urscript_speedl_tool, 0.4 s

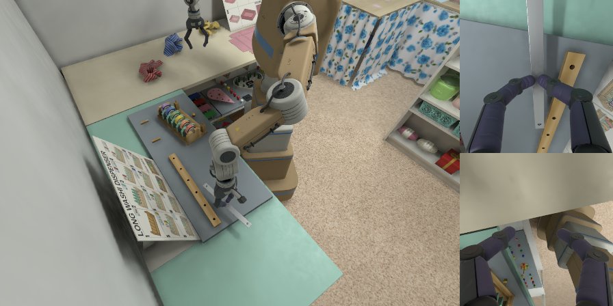R -172 686 1256, 1 100 0, 95 -1 32, 57, tips 0 -37 146, 0 37 146. L -12 800 389, 0 100 -1, -70 -1 -71, 2, tips 0 10 145, 0 -9 145. Base. Camera 1675, 0 80 61, 100 0 0

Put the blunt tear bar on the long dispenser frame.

speedl(in_tool([0.001, 0.000, 0.000, 0.00, 0.00, 0.00]), a=5) # right
rq_move(138) # right
set_thumb([0.000, 0.000, 0.000]) # right
set_index([0.000, 0.000, 0.000]) # right
speedl(in_tool([-0.221, -0.098, -0.074, -0.01, 0.00, 0.02]), a=5) # left
rq_move(255) # left
set_thumb([0.000, 0.000, 0.000]) # left
set_index([0.000, 0.000, 0.000]) # left
set_base([0.000, 0.000, 0.000])
